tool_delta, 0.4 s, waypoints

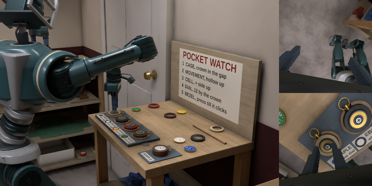R -120 510 1489, 0 100 0, -9 0 -100, 28. L -498 275 1682, 0 100 0, 70 0 -72, 110. Base. Camera 564, 0 29 96, 100 1 0

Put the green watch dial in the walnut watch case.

R558437491500500553527 L500500500
